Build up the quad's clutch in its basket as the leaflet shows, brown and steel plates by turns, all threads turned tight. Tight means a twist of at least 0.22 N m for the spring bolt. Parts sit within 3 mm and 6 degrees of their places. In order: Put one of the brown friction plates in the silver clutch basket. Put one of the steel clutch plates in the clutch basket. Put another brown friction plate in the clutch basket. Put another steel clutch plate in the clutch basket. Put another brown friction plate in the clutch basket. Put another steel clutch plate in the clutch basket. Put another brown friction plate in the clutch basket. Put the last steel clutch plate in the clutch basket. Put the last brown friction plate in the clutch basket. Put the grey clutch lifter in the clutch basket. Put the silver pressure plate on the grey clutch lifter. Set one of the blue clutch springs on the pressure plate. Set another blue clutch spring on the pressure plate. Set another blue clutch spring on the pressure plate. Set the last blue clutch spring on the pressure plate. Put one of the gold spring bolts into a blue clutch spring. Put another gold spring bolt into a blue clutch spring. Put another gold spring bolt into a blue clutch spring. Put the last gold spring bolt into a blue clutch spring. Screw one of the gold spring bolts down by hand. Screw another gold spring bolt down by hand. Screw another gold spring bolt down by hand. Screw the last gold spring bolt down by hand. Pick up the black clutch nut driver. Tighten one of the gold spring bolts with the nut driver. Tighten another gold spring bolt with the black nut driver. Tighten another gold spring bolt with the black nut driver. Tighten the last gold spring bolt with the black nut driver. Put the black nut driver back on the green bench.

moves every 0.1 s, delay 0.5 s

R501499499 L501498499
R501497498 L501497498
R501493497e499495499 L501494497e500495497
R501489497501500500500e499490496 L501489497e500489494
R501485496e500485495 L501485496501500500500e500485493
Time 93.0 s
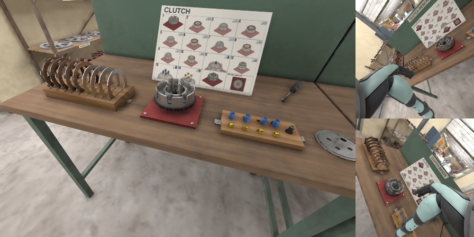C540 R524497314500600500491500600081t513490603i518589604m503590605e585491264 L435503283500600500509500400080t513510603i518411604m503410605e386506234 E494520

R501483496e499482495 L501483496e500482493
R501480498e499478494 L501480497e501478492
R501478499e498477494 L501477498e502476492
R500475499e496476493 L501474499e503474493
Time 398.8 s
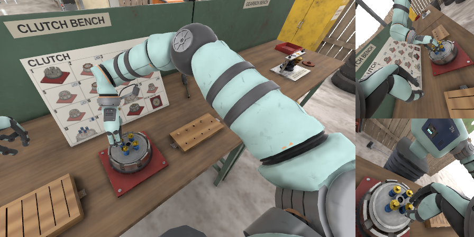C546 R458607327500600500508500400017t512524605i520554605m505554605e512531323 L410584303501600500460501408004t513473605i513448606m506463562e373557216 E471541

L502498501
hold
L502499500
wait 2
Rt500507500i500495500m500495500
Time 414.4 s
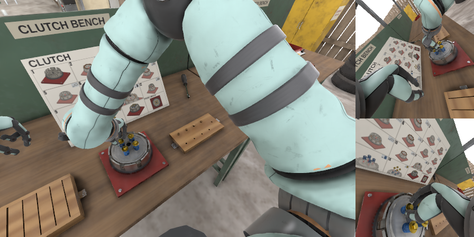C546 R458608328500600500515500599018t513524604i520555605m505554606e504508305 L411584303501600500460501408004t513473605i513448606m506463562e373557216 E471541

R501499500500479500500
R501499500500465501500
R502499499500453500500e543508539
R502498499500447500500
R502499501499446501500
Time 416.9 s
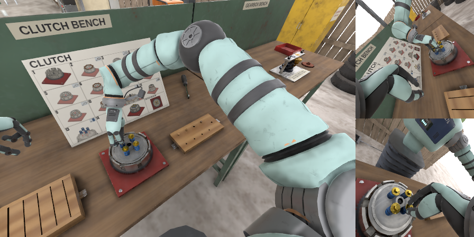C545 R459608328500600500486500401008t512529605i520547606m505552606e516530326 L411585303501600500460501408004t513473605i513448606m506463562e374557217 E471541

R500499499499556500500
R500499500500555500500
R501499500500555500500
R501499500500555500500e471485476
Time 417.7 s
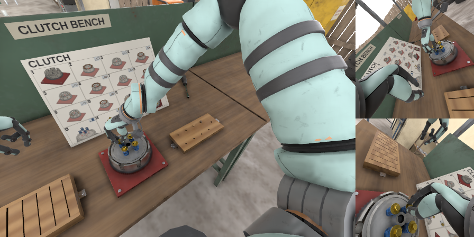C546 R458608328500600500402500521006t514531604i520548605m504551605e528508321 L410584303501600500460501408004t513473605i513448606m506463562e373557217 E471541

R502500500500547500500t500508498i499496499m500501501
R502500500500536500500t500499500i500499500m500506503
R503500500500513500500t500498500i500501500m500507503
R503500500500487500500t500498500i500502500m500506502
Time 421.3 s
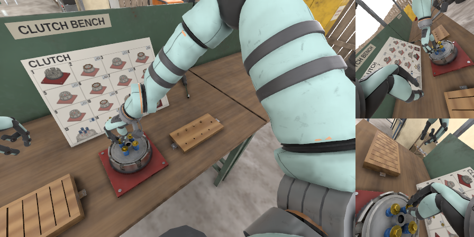C546 R458608328500600500402500521006t513531604i520547605m506552606e528508321 L410584303501600500460501408004t513473605i513448606m506463562e373557217 E471541

R503500500499547499500t501508498i499496499m500501501
R502500499500537499500t499500500i500501500m501506503
R502501499500523500500t499499500m501507503
Rt499498500i500502500m500507502
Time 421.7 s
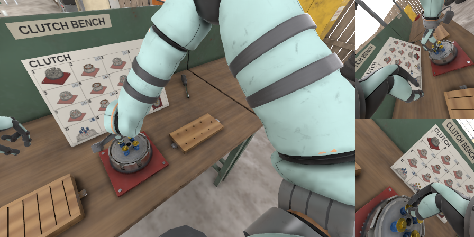C545 R458608329499600500450499587005t513530604i520546605m506549605e517505313 L410584303501600500460501408004t513473605i513448606m506463562e373557217 E471541

Rt500497500i500503500m500506501
Rt500496500i500504500m500507501
Rt500496500i500505500m500506501
R501499499m500501500
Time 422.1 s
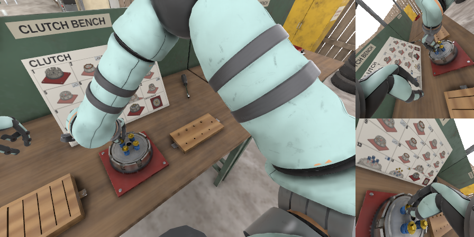C545 R459608328500600501512499599006t513529605i520547605m506548604e507508307 L411584303501600500460501408004t513473605i513448606m506463562e374557217 E471541

Rt500497500i500502500m500499500
R499499499t500499500i500499500
Rt500501500i500501500m500499500
R501499499t500501500
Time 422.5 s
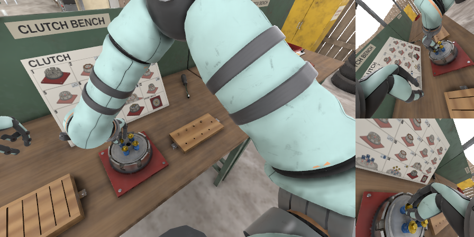C546 R458608328500600500515500599014t513526605i520550605m506555605e505508306 L411584303501600500460501408004t513473605i513448606m506463562e373557216 E471541

hold
hold
R501498499500488500500
R501498499500473500500
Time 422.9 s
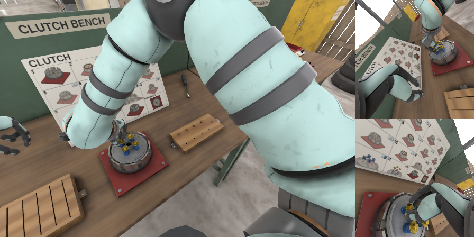C546 R458608328500600500515500599018t512523605i520553605m506555605e505509306 L411584303501600500460501408004t513473605i513448606m506463562e374557216 E471541

R502499500500460500500e531502528
R502499500500451500500
R502499500499447501500
R502499500499446501500e546511529
R502499500500445501500
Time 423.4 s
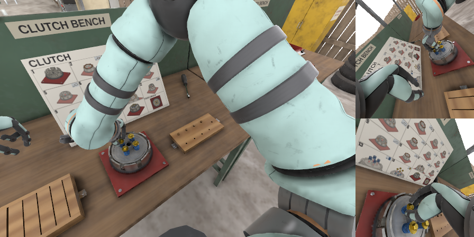C546 R458608328500600500502500600017t513524605i520554605m506555605e506508307 L411584303501600500460501408004t513473605i513448606m506463562e374557216 E471541

R501499499500445500500
R501499500500445501500
R500498500499445501500e478490486
R500497500499446501500
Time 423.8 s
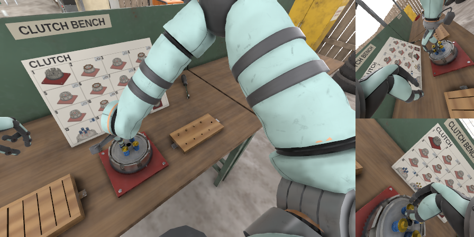C545 R458609328501600500434501575017t513524605i520554605m506555605e522511320 L411585303501600500460501408004t513473605i513448606m506463562e373557216 E471541

R501498499500446500500i500497500m500497500e485518505
R501499500500446500500i500495500m500495500e493532515
R503500502500446499500i500495500m500495500e490540516
R503500502500446499500i500495500m500494500
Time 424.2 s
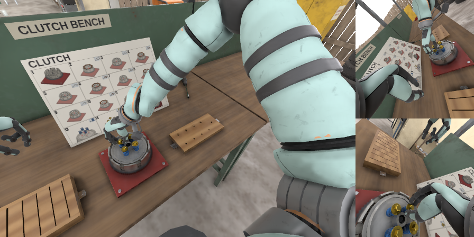C546 R457609328499600501400499500018t513524605i520554605m506555605e530511323 L410584303501600500460501408004t513473605i513448606m506463562e373557216 E471541

R501499501500448500500t500501500i500495500m500494500e473535500 Le500499501
R501499499500456500500t500506499i499497499m499497499
R501500500500470499500t501511497i499495498m499495497
R502500500500495500500t501511497i499495498m499494497
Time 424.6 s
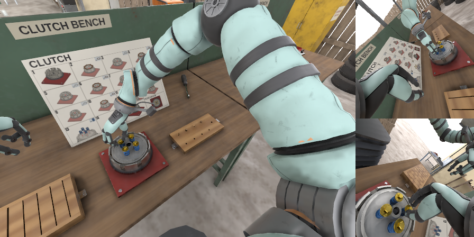C546 R458608327499600500433500426015t513524605i520551605m506551605e524516324 L410585303501600500460501408004t513473605i513448606m506463562e373557216 E471541

R502500500501520500500t501510497m500494497
R502500501501538500500i499494498m500493497
R502500501500550501500t502511497
R502500500500555501500t503512497i498493498m500492496
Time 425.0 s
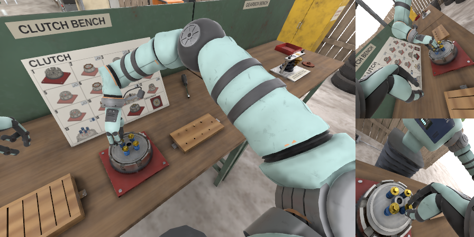C546 R458608328500600500498500400009t513527604i520547605m505549606e515529325 L411584303501600500460501408004t513473605i513448606m506463562e374557216 E471541

R502500500499555500500t503513496m499491496
R502500499499555500500t503515495i498492497m499490495
R502500499500556500500t504516495i498491497m499489495
R501500499499556500500t504518493m500489494
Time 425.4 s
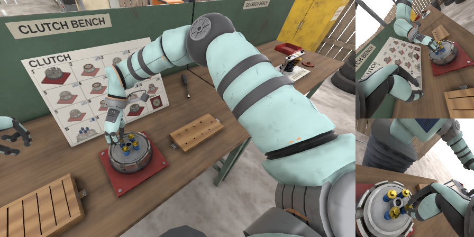C546 R458608328500600501463501407006t512529604i520547605m505548606e519527326 L411584303501600500460501408004t513473605i513448606m506463562e373557216 E471541

R501500498499555500500
R502500498500555500500t505519493i498491496e471481475
R502500498500556500500e467486474
R501500498500556500500e469496480
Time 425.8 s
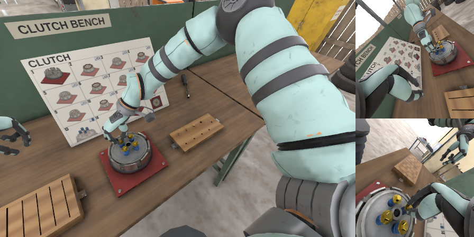C546 R457608328500600500406500465005t511529604i520546605m505548606e531516326 L410584303501600500460501408004t513473605i513448606m506463562e373557216 E471541

R500500498500555499500t507519493e474507490
R500500498499555499500e477516497
R501500497499553499500t507514495i498494497m498491495e474514492
R500500497499545500500t502505499i499498499m499497499
